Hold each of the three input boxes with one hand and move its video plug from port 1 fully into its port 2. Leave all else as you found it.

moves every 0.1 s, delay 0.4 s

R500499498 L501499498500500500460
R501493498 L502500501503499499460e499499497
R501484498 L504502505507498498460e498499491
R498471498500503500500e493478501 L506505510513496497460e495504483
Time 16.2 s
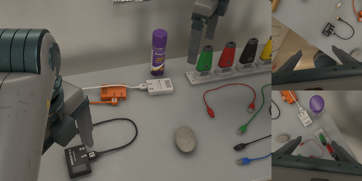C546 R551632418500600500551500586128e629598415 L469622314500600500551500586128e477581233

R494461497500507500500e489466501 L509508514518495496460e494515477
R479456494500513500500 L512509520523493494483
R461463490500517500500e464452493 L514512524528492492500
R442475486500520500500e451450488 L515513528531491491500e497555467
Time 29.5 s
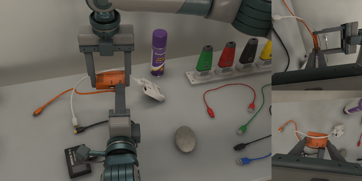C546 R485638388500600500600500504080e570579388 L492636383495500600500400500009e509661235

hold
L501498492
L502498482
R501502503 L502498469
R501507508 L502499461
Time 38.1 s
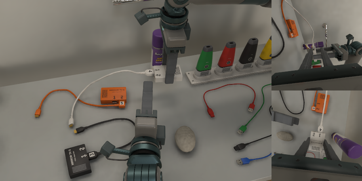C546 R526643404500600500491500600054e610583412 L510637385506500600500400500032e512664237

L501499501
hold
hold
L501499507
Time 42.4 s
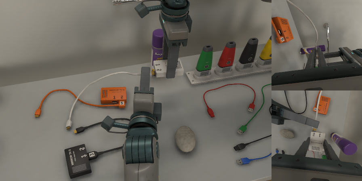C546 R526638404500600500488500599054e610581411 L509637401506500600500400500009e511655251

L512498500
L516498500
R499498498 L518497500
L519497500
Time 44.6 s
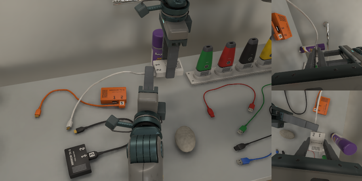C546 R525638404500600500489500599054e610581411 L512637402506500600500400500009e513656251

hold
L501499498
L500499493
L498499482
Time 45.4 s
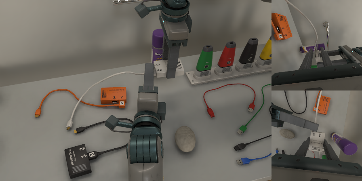C546 R526638404500600500488500599054e610581411 L512636401506501600500400501032e513656251

R495539500501509500500 L497498448
R497544500501510500500 L499498457
R499543499501509501500 L500498469
R500537499500507501500 L501499482
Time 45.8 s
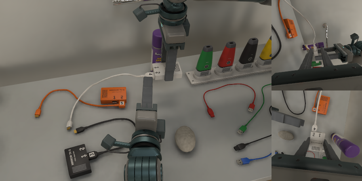C546 R525642404500600499492501600054e609582411 L510637385506501600500400501032e512662239

R500530499e499512499
R500522499e496509498 L501499497
R500514499 Le499499500
hold
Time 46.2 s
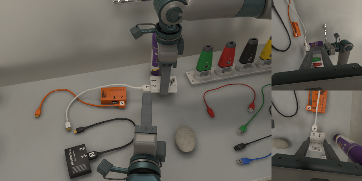C546 R523657404501600500503500600054e608589411 L510636371506501600500400501032e511665225

hold
R501500499 L500498499
hold
hold
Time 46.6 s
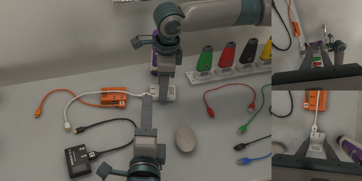C546 R523665405500600500505500600054e608593411 L510636370506501600500400501032e510665223

hold
hold
L500499499
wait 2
R501500499500500500519 L495499490500497500500
R501498498 L490500480500495500500
R501490498 L483500465501492500500
R500478497 L477499454501490500500
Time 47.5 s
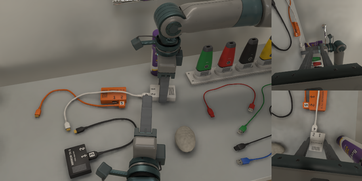C546 R523665404500600500505500600054e609594411 L510636370506501600500400501032e510665223

R499464497501498500500e494483499 L470499442501487500500
R496456494500497500500e492478498 L466500434500485500500e524520452
R484456483500494500500e479478494 L465500432501484500500
R471464469500493500500e465483487 L466502434501485500500
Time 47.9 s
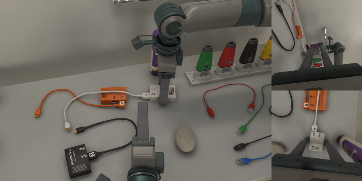C546 R523664405500600500505500600073e609594411 L506637363500501600500400501032e513669219

R458477456500492499500e452490480 L469500441501486500500
R452489450501492499500e444493474 L473500449500488500500
R449497446500491499500 L479500459500490500500
R449499446500491500500 L484500469501493500500e515507484
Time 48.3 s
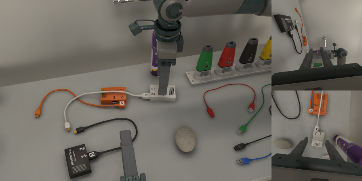C546 R521651401499600500500500600073e607587411 L495637341483500599500400500032e521675203

R449499446500491501500 L490499481501496500500e512505492
R449499447500492501500 Le508502498
R449501447500492501500
R449501447500492501500
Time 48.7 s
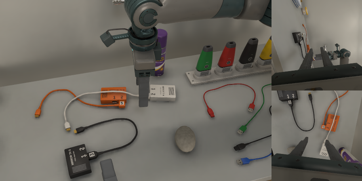C546 R504647385501600500490500600073e590584403 L486638324470500595500400500032e529679190

R452504449501491501500
R455505453501492501500
R461507459501493501500
R467508466500494501500
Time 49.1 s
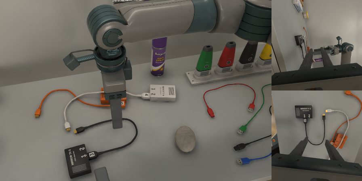C546 R486647366501600500480500598073e571584389 L484638321468500595500400500032e532680188

R475509473 L502499500
R482508480500497501500
R490505488
hold
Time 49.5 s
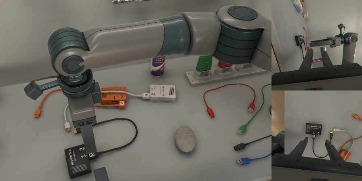C546 R471649350501600500471500596073e555585371 L484638321468500595500400500032e532680188

hold
R501499500
hold
hold
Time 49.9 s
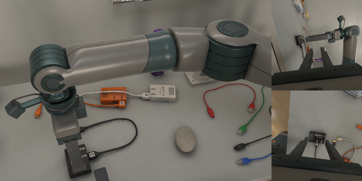C546 R465652343501600500468500595073e548587361 L484638321468500595500400499032e532680188

hold
hold
R502499501 L502499501
R503499502
hold
L502499501
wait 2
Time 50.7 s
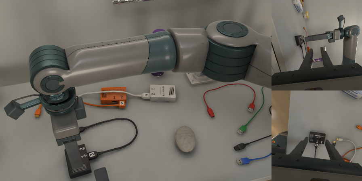C546 R464652343500600500468500595073e548587360 L484638321468500595500400500032e532680188

R502505500500499500529e497500497
R502512500
R501518500
R501520500 L501498500
R501521500
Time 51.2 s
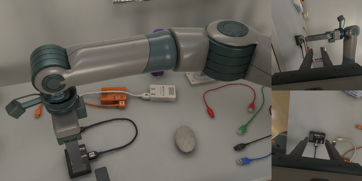C546 R465652344500600500468500595073e549587361 L484638321468500595500400500032e533680189

R502521500
R502519500
R502514500
R501508500
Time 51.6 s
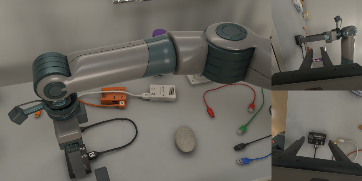C546 R465657344500600500467500594102e548589361 L484638321468500595500400500032e532681189

hold
hold
R502499500
hold
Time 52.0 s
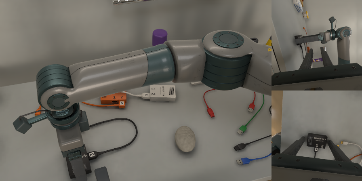C546 R465664344500600500467500594102e548593360 L484638321468500595500400500032e532681189

hold
R502499500500500500460
R501499500500500500460
R501499500500500500460
R501499500500500500490
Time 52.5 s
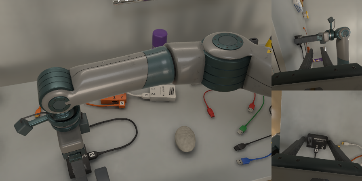C546 R465665344500600500467500594102e548594360 L484638321468500595500400500032e532681189

R502497500500500500490
R502489500499500500490
R502477500499501500500
R501462501500505500500
